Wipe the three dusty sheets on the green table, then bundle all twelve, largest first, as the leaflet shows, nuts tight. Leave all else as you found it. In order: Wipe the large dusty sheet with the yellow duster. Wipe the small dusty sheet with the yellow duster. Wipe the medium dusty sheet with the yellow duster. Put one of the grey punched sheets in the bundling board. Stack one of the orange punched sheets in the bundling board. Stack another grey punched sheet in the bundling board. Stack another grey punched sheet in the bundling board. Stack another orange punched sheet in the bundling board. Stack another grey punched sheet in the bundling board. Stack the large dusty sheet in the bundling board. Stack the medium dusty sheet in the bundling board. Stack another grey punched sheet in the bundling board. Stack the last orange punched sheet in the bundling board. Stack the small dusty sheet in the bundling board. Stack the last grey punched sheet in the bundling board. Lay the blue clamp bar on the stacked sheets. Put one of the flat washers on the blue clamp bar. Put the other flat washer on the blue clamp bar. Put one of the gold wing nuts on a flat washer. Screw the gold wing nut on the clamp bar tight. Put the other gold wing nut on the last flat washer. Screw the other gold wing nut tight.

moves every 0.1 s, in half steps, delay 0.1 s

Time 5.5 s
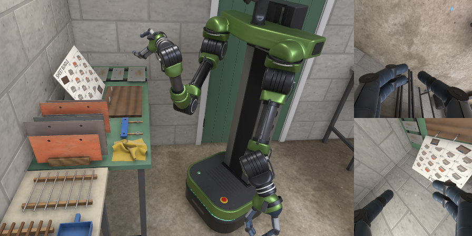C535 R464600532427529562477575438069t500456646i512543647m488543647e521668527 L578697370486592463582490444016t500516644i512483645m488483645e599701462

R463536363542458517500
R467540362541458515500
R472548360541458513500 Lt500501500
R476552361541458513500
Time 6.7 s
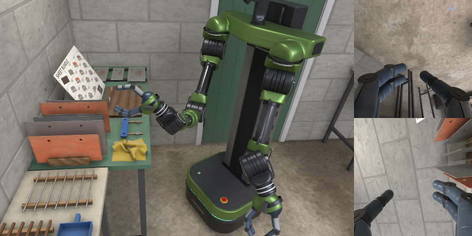C535 R453630458401488497488599493069t500456646i512543647m488543647e535684534 L578697370486592463582490444024t500521646i512480646m488480646e599701462

R523602386542456499500
R527608391542456497500
R532612397544456494500
R536616403544456494500
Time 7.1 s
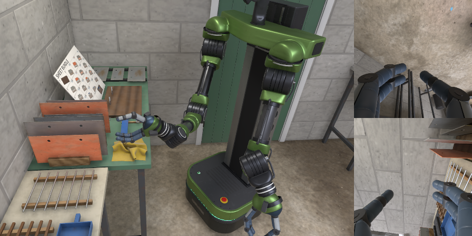C535 R457649437405493469488598515069t500456646i512543647m488543647e537687537 L578697370486592463582490444024t500521646i512480646m488480646e599701462

R543618412544458492500
R548620420543458490500
R552622427543460488500
R555622435543460486500
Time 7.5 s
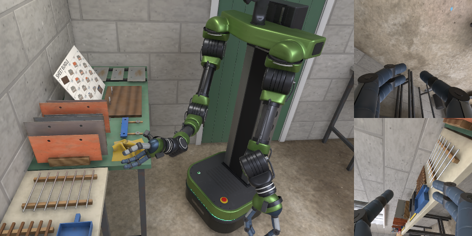C535 R465670421416509447487592536069t500456646i512543647m488543647e538689538 L578697370486592463582490444024t500521646i512480646m488480646e599701462

R561622443543460484500
R566620452543462482500
R571620462545462482500
R576616470545464480500
